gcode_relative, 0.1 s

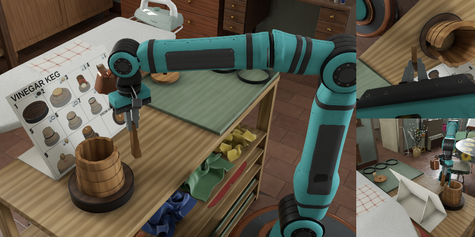R 527 295 194, 0 -1 -100, 32 95 -1, 10. Camera -172 965 938, 49 -63 -60, -79 -62 0

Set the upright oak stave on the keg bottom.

G91 G1 X2.5 Y8.4 Z-3.0 A0.0 B0.0 C0.0 S0.1
